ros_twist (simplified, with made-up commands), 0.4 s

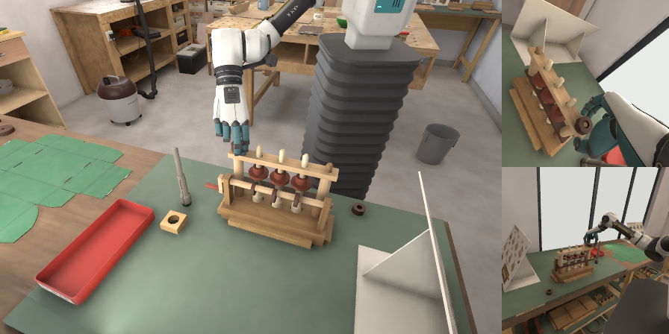R 502 -462 231, 0 -1 -100, 99 15 -1, 43, tips 15 18 124, 23 75 125, 7 76 125, -10 40 66, -21 39 59. Base. Camera 1037 -431 607, -76 0 -65, -1 100 1

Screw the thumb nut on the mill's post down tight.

twist: {linear: {x: 0.004, y: -0.004, z: -0.001}, angular: {x: 0.00, y: 0.02, z: 1.67}}
gripper: {position: 0.038}
thumb: {thumb_x: 0.000, thumb_y: 0.009, thumb_z: 0.000}
index: {index_x: -0.001, index_y: -0.014, index_z: 0.000}
middle: {middle_x: 0.000, middle_y: -0.012, middle_z: 0.000}
ring: {ring_x: 0.000, ring_y: 0.000, ring_z: 0.000}
little: {little_x: 0.000, little_y: 0.000, little_z: 0.000}
cmd_vel: {linear: {x: 0.000, y: 0.000}, angular: {z: 0.000}}
